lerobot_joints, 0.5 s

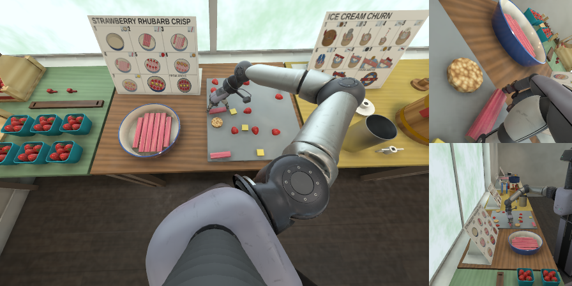R joints 90 71 73 98 -58 -52 -65, 459 -216 31, 0 0 -100, 24 97 0, 59, tips 13 -9 104, 12 88 104, 5 37 62, -8 34 55. Torso joints 711. Base. Head -26 67. Camera 103 -28 580, 35 -17 -92, -44 -90 0
{"j1.pos": 89.6, "j2.pos": 71.1, "j3.pos": 73.2, "j4.pos": 98.2, "j5.pos": -58.0, "j6.pos": -52.1, "j7.pos": -65.3, "grip.pos": 73, "thumb_x.pos": 12.7, "thumb_y.pos": -8.9, "thumb_z.pos": 103.7, "index_x.pos": 12.4, "index_y.pos": 88.0, "index_z.pos": 104.1, "middle_x.pos": 5.2, "middle_y.pos": 37.1, "middle_z.pos": 61.8, "ring_x.pos": -8.3, "ring_y.pos": 33.8, "ring_z.pos": 55.1, "t1.pos": 711.3, "forward.pos": 0.0, "left.pos": 0.0, "turn_left.pos": 0.0, "pan.pos": -26.0, "tilt.pos": 67.0}

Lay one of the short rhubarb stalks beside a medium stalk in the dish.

{"j1.pos": 89.1, "j2.pos": 70.8, "j3.pos": 72.9, "j4.pos": 98.0, "j5.pos": -57.9, "j6.pos": -51.3, "j7.pos": -65.6, "grip.pos": 72, "thumb_x.pos": 12.7, "thumb_y.pos": -8.1, "thumb_z.pos": 103.8, "index_x.pos": 12.4, "index_y.pos": 86.4, "index_z.pos": 104.5, "middle_x.pos": 5.1, "middle_y.pos": 37.1, "middle_z.pos": 61.9, "ring_x.pos": -8.8, "ring_y.pos": 33.7, "ring_z.pos": 55.4, "t1.pos": 711.3, "forward.pos": -0.1, "left.pos": 0.0, "turn_left.pos": 0.0, "pan.pos": -26.0, "tilt.pos": 66.8}
